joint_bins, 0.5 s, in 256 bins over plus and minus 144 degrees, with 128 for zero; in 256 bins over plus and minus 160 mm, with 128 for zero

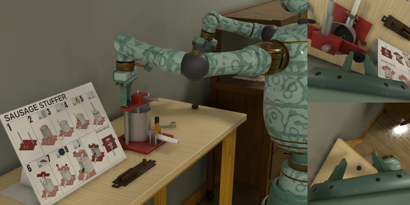R joints 93 11 -70 63 -144 109 38, 630 -51 195, 23 13 -96, -39 -90 -21, 71. L joints 110 82 -96 78 -130 118 163, 420 600 183, 1 0 -100, -46 89 0, 30. Torso joints 329. Base. Camera -858 1684 727, 69 -66 -31, -69 -72 0

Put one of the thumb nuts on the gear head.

127 128 128 128 128 127 128 165 128 128 127 128 129 127 79 46 131 128 128 128
